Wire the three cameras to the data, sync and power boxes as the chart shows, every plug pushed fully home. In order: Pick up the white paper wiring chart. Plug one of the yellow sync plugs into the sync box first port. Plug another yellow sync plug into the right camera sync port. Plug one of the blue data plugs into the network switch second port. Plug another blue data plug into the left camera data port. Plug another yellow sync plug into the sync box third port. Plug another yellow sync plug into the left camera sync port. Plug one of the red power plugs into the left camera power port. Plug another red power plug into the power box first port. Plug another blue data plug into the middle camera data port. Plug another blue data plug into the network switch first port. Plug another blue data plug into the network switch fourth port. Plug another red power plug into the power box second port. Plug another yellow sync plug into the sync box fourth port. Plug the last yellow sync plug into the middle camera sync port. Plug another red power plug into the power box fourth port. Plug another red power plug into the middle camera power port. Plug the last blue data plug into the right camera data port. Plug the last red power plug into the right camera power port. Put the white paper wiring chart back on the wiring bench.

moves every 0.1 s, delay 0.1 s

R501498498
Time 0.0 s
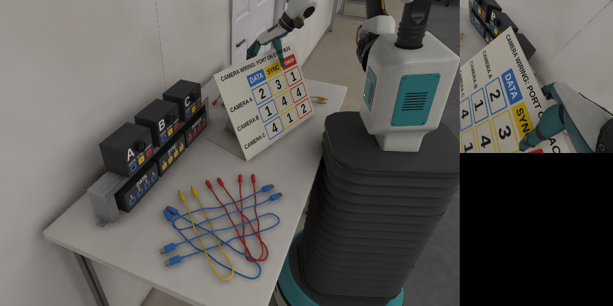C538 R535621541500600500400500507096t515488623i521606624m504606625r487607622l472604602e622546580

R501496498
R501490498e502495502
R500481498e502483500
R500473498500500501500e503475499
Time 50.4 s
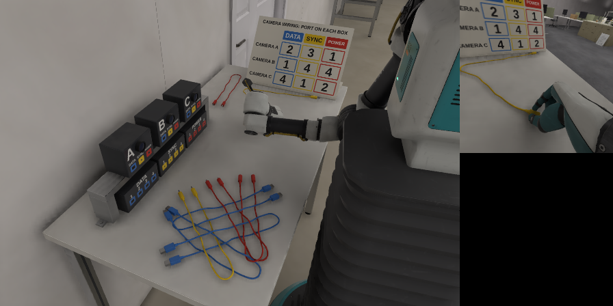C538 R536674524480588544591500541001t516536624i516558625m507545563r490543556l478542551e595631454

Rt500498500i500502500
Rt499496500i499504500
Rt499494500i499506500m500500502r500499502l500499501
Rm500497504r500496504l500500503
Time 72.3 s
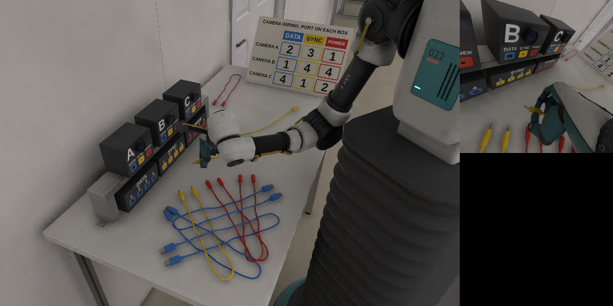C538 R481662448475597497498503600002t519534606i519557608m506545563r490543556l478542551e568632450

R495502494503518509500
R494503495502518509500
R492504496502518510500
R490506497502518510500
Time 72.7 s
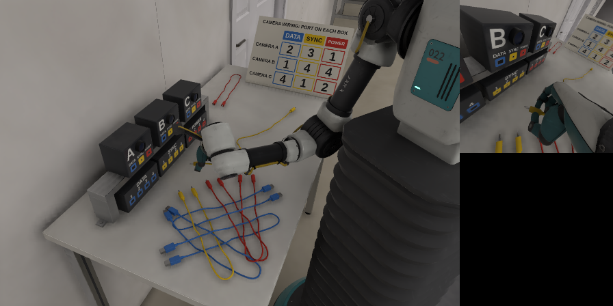C538 R478663447465593506520501598002t519534606i519557608m506545563r490543556l478542551e565632442

R486511499501517511500
R482514501501515511500
R478518505500511510500
R477518507499506508500t501506498
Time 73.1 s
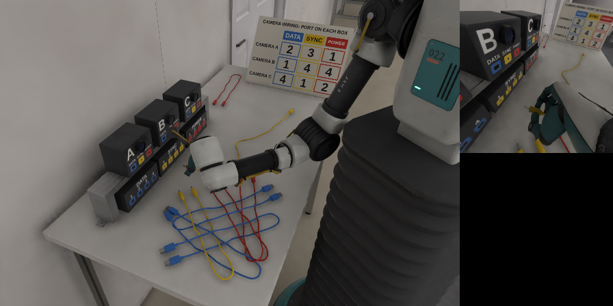C538 R471669448454587516539504592002t519534606i519557608m506545563r490543556l478542551e559630437

R478514509499503505500t502507497i501494496
R481508508t502508497i501492496
R489502505t501509496i501491495
R496499502500499500500t501508497i501493496
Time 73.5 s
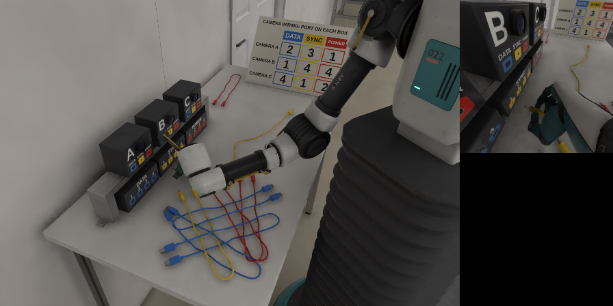C538 R462673451451586517542506591001t519534606i519556608m506545563r490543556l478542551e553628438

R501498499t501504499i501496498r500501499
hold
Rt501504498
hold
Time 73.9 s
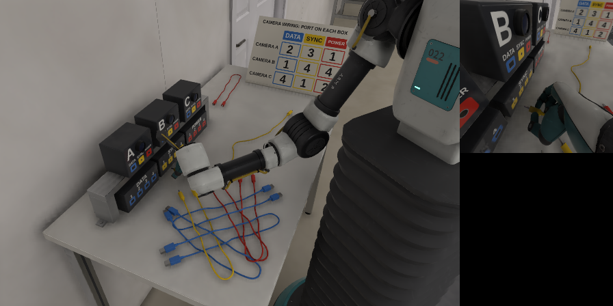C538 R462673451451586516541506591002t519534607i519557608m506545563r490543556l478542551e553628438

hold
hold
R501498499
R500497498
hold
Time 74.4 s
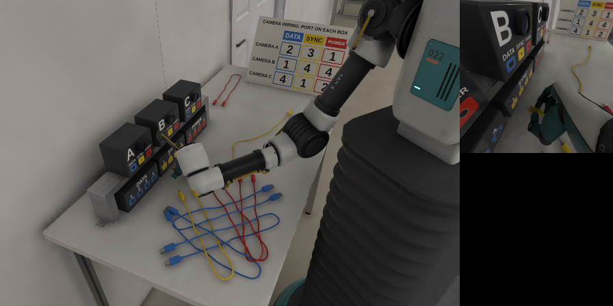C538 R462673451451586516541506591002t519534606i519557608m506545563r490543556l478542551e553628437

hold
hold
R496499503498499499500
R492499506496497498500
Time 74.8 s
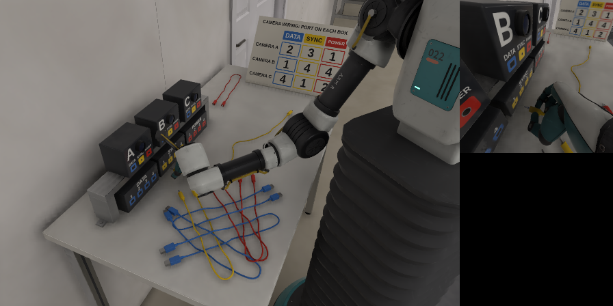C538 R462673451451586515541507591002t519534606i519557608m506545563r490543556l478542551e552627438

R490498507
R492498505498499499500
R494498502
R497499501
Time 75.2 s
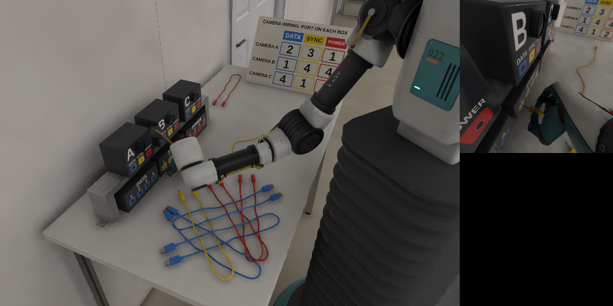C538 R458673453453587511539509592002t519534606i519557608m506545563r490543556l478542551e549626439

R497498501
R497498501
R497498501
R498498502
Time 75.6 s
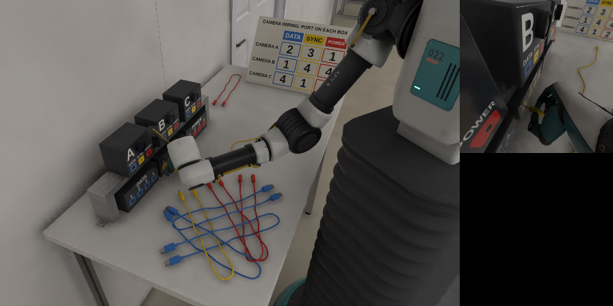C538 R457674454453587511539509592002t519534606i519557608m506545563r490543556l478542551e548625439

R498498501
hold
Rt501506498i501494497
Rt500507497i501493496
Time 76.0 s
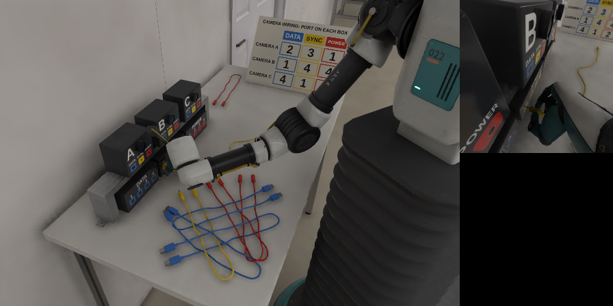C538 R456673454453587511539509592002t519534606i519557608m506545563r490543556l478542551e547625439

Rt500508497i501492496
R500498500t501513493i502487492m500500501r500500501
R499498500t503520488i504481487
R498497500t503521487i504480485
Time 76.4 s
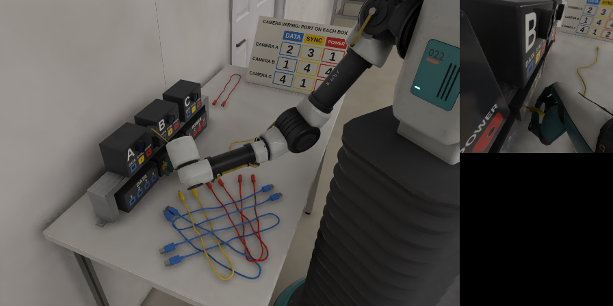C538 R456674455453587511539509592001t518535606i520557608m506545564r490543556l478542551e547625439

R496497499t503522487i503478483m500500499
R496497500i504478484r500500499
R496497501
R496497501
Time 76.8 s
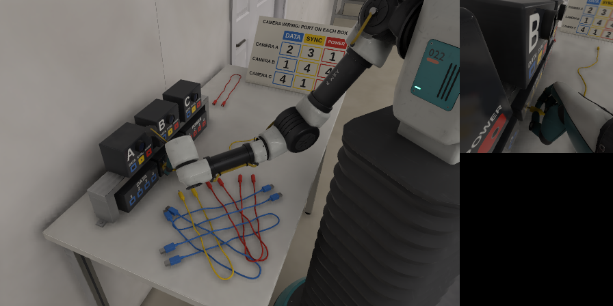C538 R455674455453587511539509592000t518536606i518557608m506545563r490543556l478542551e546624439

R496497501
R495497501
R494496502
R493496502
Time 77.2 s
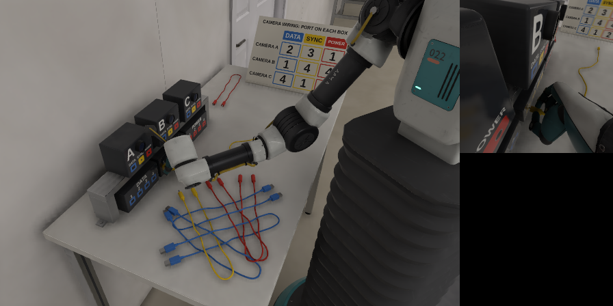C538 R455673455453588511539509592000t517536606i518557608m506545563r490543556l478542551e545624439

R492496502
hold
hold
hold
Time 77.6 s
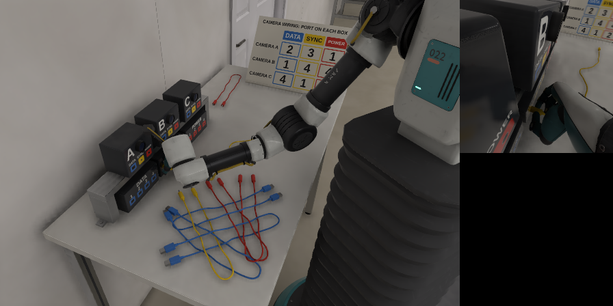C538 R454673455453588511539509592000t517536606i518557608m506545563r490543556l478542551e545623439

R494497501
R493497501
hold
hold
R496497501
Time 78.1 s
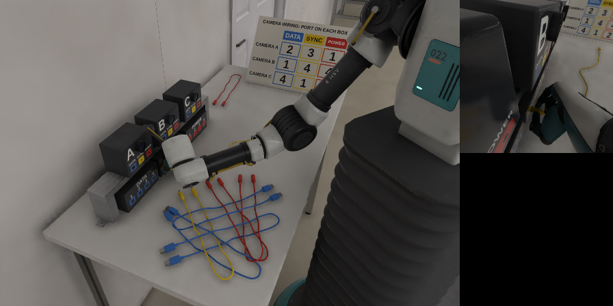C538 R453673455453588512539509592000t517536606i518557608m506545563r490543556l478542551e544623439

R499498500t504516491i504483488
Rt501506498i501493497
Rt500499500i500501500
Rt500496501i500503500
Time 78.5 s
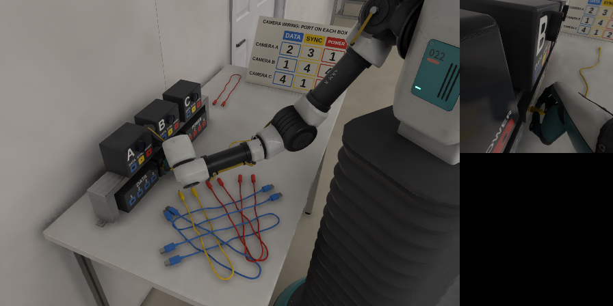C538 R453673456453587512539509592001t517535606i518558608m506545563r490543556l478542551e545623439

Rt500495501i499505500
hold
Rt500499499i499504500m500500502r500499501l500499501
Rm500499506r500499502l500500503
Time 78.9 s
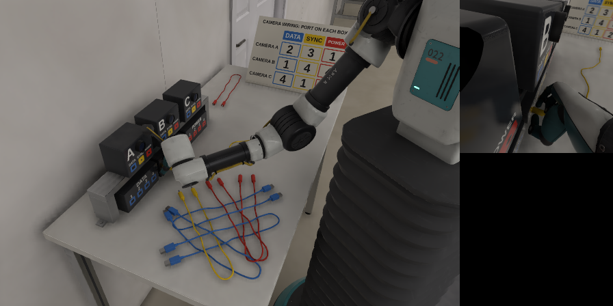C538 R453673456453587511539509592009t517530607i518563608m506545563r490543556l478542551e544623439

R503497499i500501499r500498506l500499504
R505493499t501500500m500500506r500499504l501498506
R508488498m500500506r500499507
R514483495l500500502
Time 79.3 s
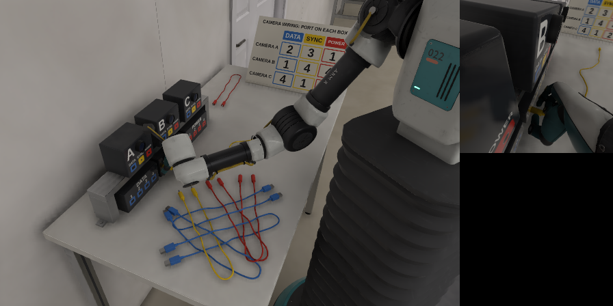C538 R455671455453587511539509592008t517531606i518564608m506544572r490541563l478540558e546624440

R521481493r500499503l500500502
R524484491m500500501r500500502
R523490491r500500501
R515495494
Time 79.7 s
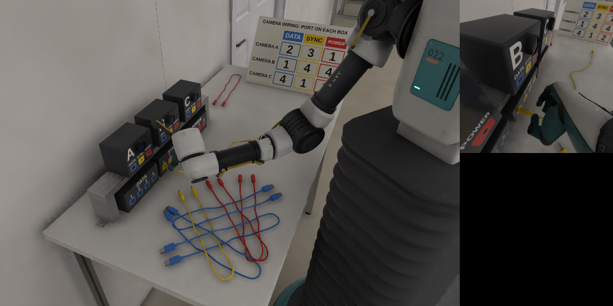C538 R462666452453587511539509592008t518531606i518564608m506543574r490540566l478540559e553627441

R507498497
Rm500500501l501499500
R501499499
hold
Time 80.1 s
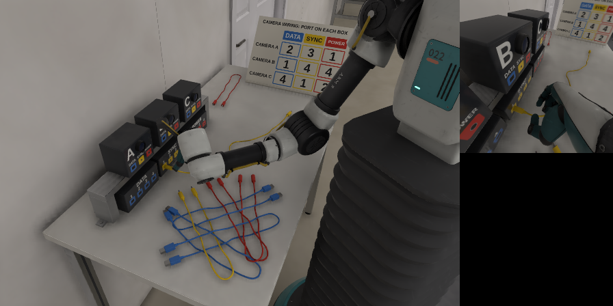C538 R464666452453587511539509592008t518531606i518564608m507543574r490540566l479539559e554628441

hold
R505498503502497497500t500498500i500502500
R508497507504495493500
R512497511506492489500i500501500
R513496512507491487500
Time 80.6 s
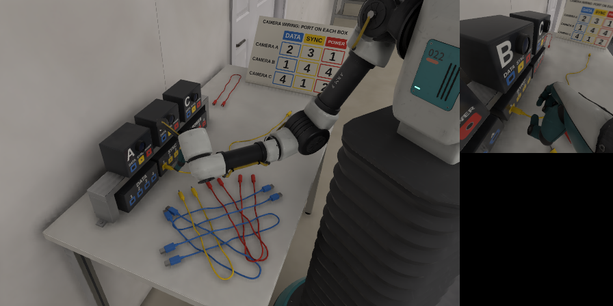C538 R467665454459590513534502594011t518529606i518566608m507543574r490540566l479539559e555628443

R516496513508489485500
R515495514508488485500
R516495514507488485500
R515495515507488485500
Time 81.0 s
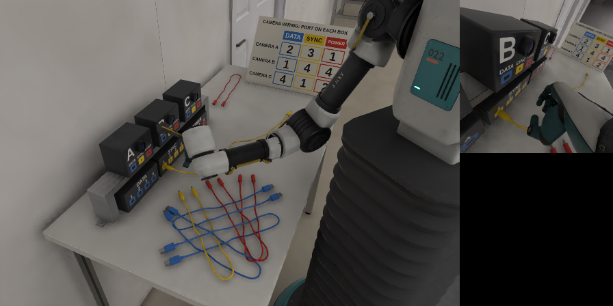C538 R472665459474595516519488597011t518529606i518565608m507543574r490540566l479539559e558629447

R514495515506487485500
R513495515506486486500
R513494514506486486500
R513494514506487486500
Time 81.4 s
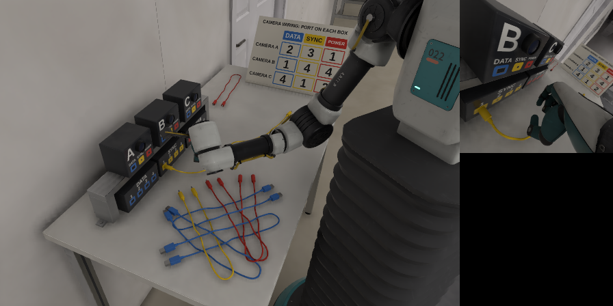C538 R478663465490597521498479598011t518529606i518565608m507543574r490540566l479539559e561630453

R512493514506487486500
R512494514505486486500
R511493515505486485500
R510494515505486486500
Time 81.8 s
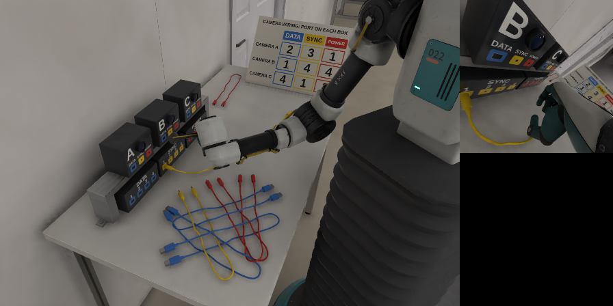C538 R484661472507596529472474592011t518529606i518565608m507543574r490540566l479539559e564629460

R509493514505486486500
R510494514504485486500
R509493514504485486500
R508494513504486486500
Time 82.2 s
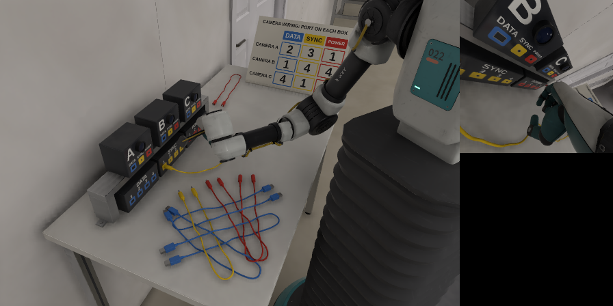C538 R488659479518591537449477583011t518529606i518565608m507543574r490540566l479539559e567627468

R507494513503486486500
R506494513503485486500
R506494513503485486500
R506494512503485486500
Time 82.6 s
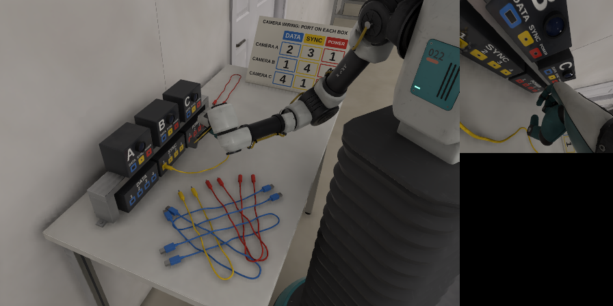C538 R490657484526586544432484572011t518529606i518565608m507543574r490540566l479539559e569624476

R506494512503486486500
R505494512503485486500
R504495511502485486500
R503495511502486486500
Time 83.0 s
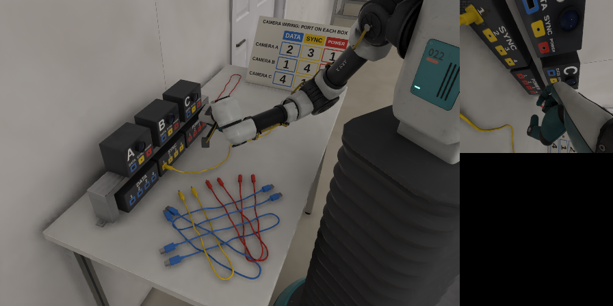C538 R493655490533577554416498553011t518529606i518565608m507543574r490540566l479539559e571619485

R503496510502486485500
R503496510502486485500
R503496510502486485500
R503496510501486485500
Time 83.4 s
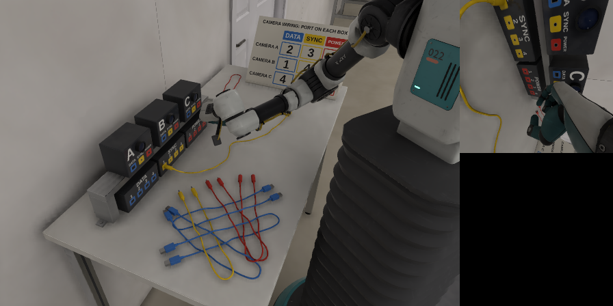C538 R494654495536569563408515536011t518529606i518565608m507543574r490540566l479539559e570613493

R503497509501486485500
R502497508501486485500
R502498508501487485500
R502498509501487484500
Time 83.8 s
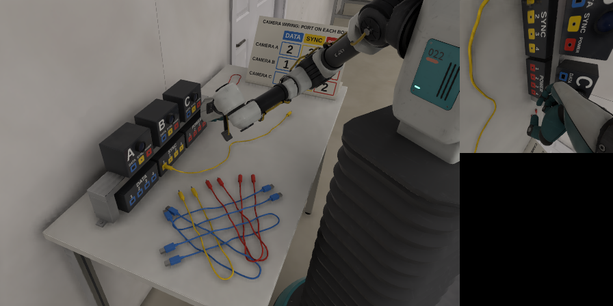C538 R495653499537561570408532521011t518529606i518565608m507543574r490540566l479539559e568605500

R501499508500487484500
R501499508500487484500
R502499508500487484500
R502500507499488484500
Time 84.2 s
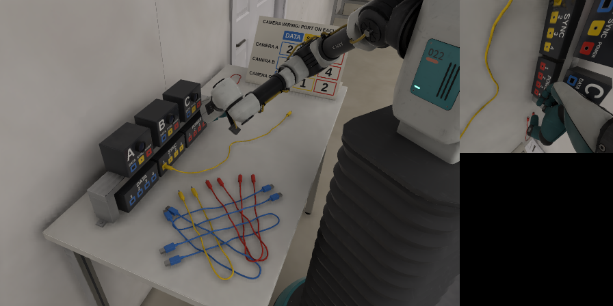C538 R496653503536552577414551505011t518529606i518565608m507543574r490540566l479539559e566598505

R502500507499488484500
R502501507498488484500
R502501507498488484500
R502501506498489485500
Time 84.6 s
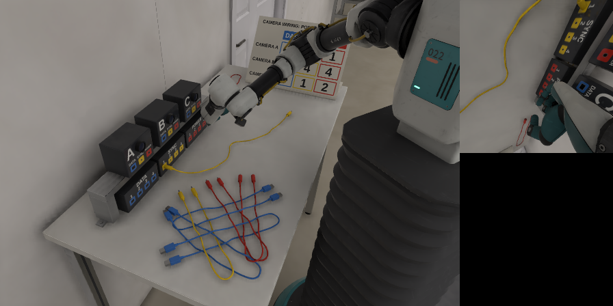C538 R497653506534546582428569491011t518529606i518565608m507543574r490540566l479539559e562591508

R502502505498490487500
R501501504497492489500
R501500502498495493500
hold
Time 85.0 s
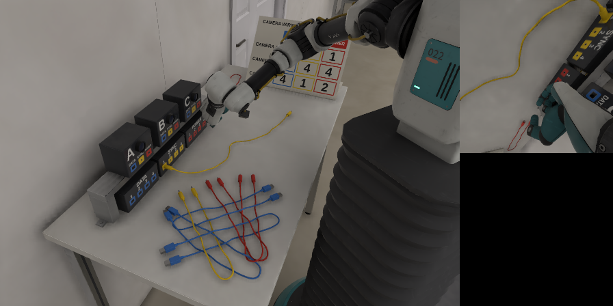C538 R497654509530543585444580479011t518529606i518565608m507543574r490540566l479539559e560587510

hold
hold
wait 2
R499499499
hold
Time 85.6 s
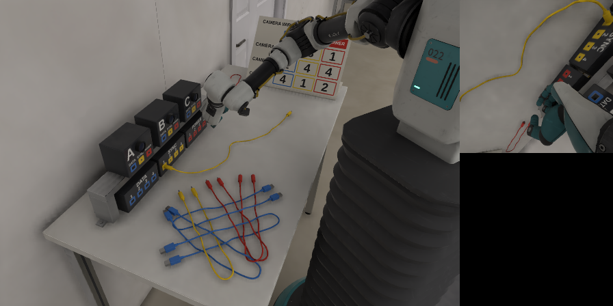C538 R497654509530543585444580479011t518529606i518565608m507543574r490540566l479539559e561587509

hold
hold
B500503495
B499512481
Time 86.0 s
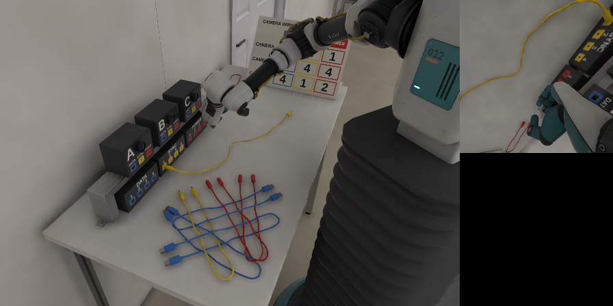C538 R498655510531543585444580480011t518529606i518565608m507543574r490540566l479539559e561588509

R501497498 B499524463
B499533449
B499535447
B498531454
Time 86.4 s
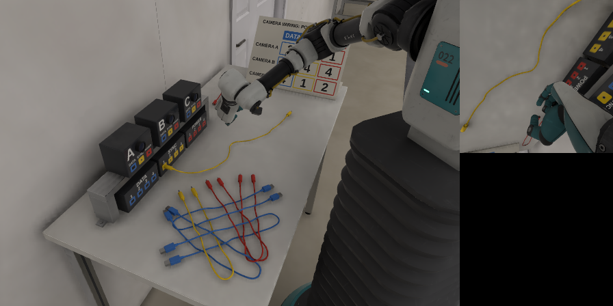C538 R515654511541542581442581487011t518529606i518565608m507543574r490540566l479539559e580587505

B498520471
hold
R509498512
R505497510500500500500
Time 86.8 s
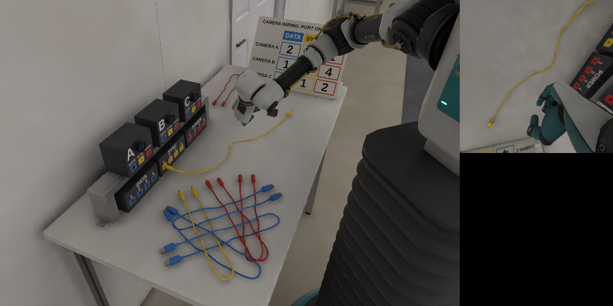C538 R526654512545543578442580490011t518529606i518565608m507543574r490540566l479539559e588582504

R505494504
R507491499501500500500
hold
R509493502
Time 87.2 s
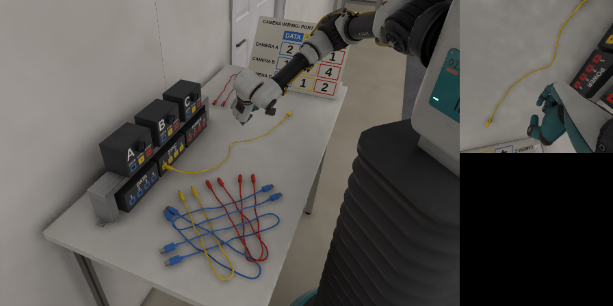C538 R525654512545542579442581490011t518529606i518565608m507543574r490540566l479539559e587580505

R508494505
hold
R506494505
hold
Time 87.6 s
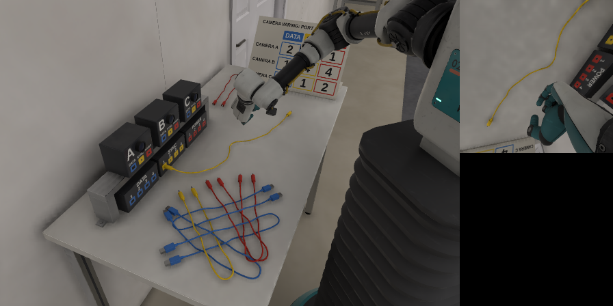C538 R525654513546542578442581490011t518529606i518565608m507543574r490540566l479539559e587579505

R506495503500499498500
R505496505500497494500
R506497507498495490500
R507497509496492487500
